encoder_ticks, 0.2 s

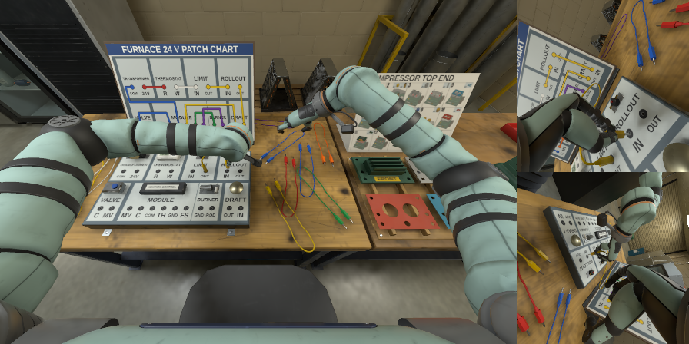R joints 60 48 -38 97 109 -81 -31, 538 -108 202, 39 4 -92, -11 99 0, 36, tips 13 6 95, 13 73 95, 5 37 63. L joints 82 39 -82 105 80 -112 116, 502 102 106, -4 33 -94, -100 0 4, 1, tips 15 -26 104, 19 -34 103, 7 -43 107. Torso joints 270. Base. Head 0 49. Camera 121 -1 568, 58 0 -81, 0 -100 0
2736,2592,1621,3152,3285,1124,1699,36,13,6,95,13,73,95,5,37,63,2980,2497,1109,3241,2963,773,3369,1,15,-26,104,19,-34,103,7,-43,107,270,0,0,2048,2048,2603

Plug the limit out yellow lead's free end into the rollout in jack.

2736,2592,1621,3153,3285,1124,1699,37,13,5,94,13,73,95,5,37,62,2967,2498,1106,3234,2937,787,3358,0,15,-41,99,17,-31,101,5,-32,101,270,0,0,2048,2049,2602
